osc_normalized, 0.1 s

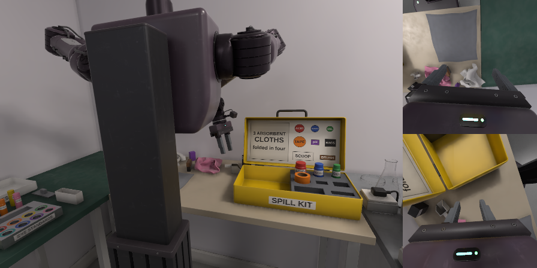R 407 -101 165, -10 -23 -97, -90 43 -1, 46. L 419 313 311, 0 0 -100, 26 97 0, 110. Base. Camera -508 -256 450, 94 27 -22, 27 -96 -5

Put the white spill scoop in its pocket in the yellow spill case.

[0.086, 0.014, -0.024, -0.050, 0.010, 0.096, 0.17, 0.000, 0.000, 0.000, 0.000, 0.000, 0.000, -1.00, 0.000, 0.000, 0.000]
